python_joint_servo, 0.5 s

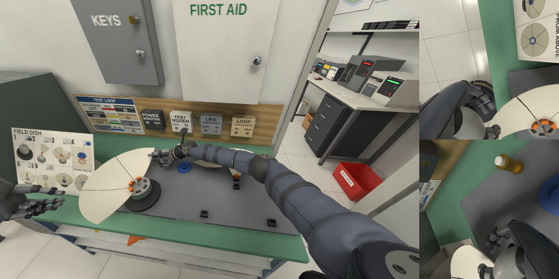R joints 67 14 -80 60 -89 28 -62, 697 97 979, 20 98 -2, 46 -12 -88, 26, tips 15 27 124, 23 67 125, 6 67 125, -10 40 66, -21 39 60. L joints 62 70 -53 86 -77 95 -69, 507 365 1050, 4 -86 -50, 9 -50 86, 26, tips 15 -26 125, 23 -68 126, 7 -67 125, -10 -40 66, -21 -39 60. Torso joints 744. Base. Camera 134 -24 1470, 76 -24 -61, -30 -95 0
right.servo_j([1.161, 0.245, -1.396, 1.054, -1.553, 0.490, -1.074])
right.gripper.move(0.026)
right.move_thumb(0.015, 0.027, 0.124)
right.move_index(0.023, 0.067, 0.125)
right.move_middle(0.006, 0.067, 0.125)
right.move_ring(-0.010, 0.040, 0.066)
right.move_little(-0.021, 0.039, 0.060)
left.servo_j([1.076, 1.216, -0.930, 1.509, -1.351, 1.651, -1.203])
left.gripper.move(0.026)
left.move_thumb(0.015, -0.026, 0.125)
left.move_index(0.023, -0.068, 0.126)
left.move_middle(0.007, -0.067, 0.125)
left.move_ring(-0.010, -0.040, 0.066)
left.move_little(-0.021, -0.039, 0.060)
torso.move(0.744)
base.move(0.000, 0.000, 0.000)

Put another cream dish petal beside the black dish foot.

right.servo_j([1.221, 0.408, -1.466, 1.315, -1.726, 0.501, -0.797])
right.gripper.move(0.025)
right.move_middle(0.006, 0.068, 0.125)
right.move_ring(-0.010, 0.040, 0.065)
left.servo_j([1.076, 1.215, -0.930, 1.508, -1.352, 1.652, -1.203])
left.move_index(0.023, -0.067, 0.126)
left.move_middle(0.006, -0.068, 0.125)
left.move_ring(-0.010, -0.041, 0.066)
left.move_little(-0.021, -0.039, 0.059)
